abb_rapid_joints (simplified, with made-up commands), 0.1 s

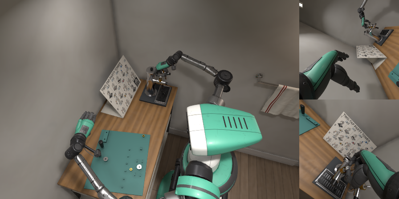R joints 74 107 -62 92 111 -62 -25, 409 -574 1048, 0 0 -100, 99 17 0, 4, tips 17 33 107, 19 59 109, 6 45 64, -10 43 56, -22 41 52. L joints 89 30 -57 66 122 -60 -76, 642 29 1161, 42 -50 -76, 14 86 -49, 96, tips 15 12 123, 21 -106 124, 4 -106 125, -13 -107 122, -28 -104 102. Torso joints 250. Base. Camera 169 502 2084, 18 -62 -76, -95 -30 2
T_ROB_R: MoveAbsJ [73.9,106.6,-61.6,92.5,111.2,-61.8,-24.6], v10, fine, tool0;
T_ROB_R: g_MoveTo 3.6;
T_ROB_R: Set_thumb [17.1,33.0,106.5];
T_ROB_R: Set_index [18.6,58.6,108.8];
T_ROB_R: Set_middle [6.5,44.8,63.9];
T_ROB_R: Set_ring [-10.4,42.8,56.4];
T_ROB_R: Set_little [-21.9,41.2,51.8];
T_ROB_L: MoveAbsJ [88.6,30.1,-57.2,65.9,121.6,-59.9,-75.7], v10, fine, tool0;
T_ROB_L: g_MoveTo 96.0;
T_ROB_L: Set_thumb [15.1,12.0,123.1];
T_ROB_L: Set_index [21.1,-105.7,124.2];
T_ROB_L: Set_middle [4.0,-106.2,125.3];
T_ROB_L: Set_ring [-12.5,-106.9,121.5];
T_ROB_L: Set_little [-28.1,-104.4,102.2];
Set_torso [250.5];
Set_base [0.0,0.0,0.0];

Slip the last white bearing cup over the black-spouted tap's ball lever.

T_ROB_R: MoveAbsJ [73.5,107.2,-63.5,93.1,111.8,-59.5,-25.4], v100, fine, tool0;
T_ROB_R: g_MoveTo 0.0;
T_ROB_R: Set_thumb [16.8,36.5,104.0];
T_ROB_R: Set_index [19.2,52.9,105.9];
T_ROB_R: Set_ring [-10.1,42.2,56.5];
T_ROB_R: Set_little [-21.2,40.4,52.4];
Set_base [0.0,-0.1,0.0];
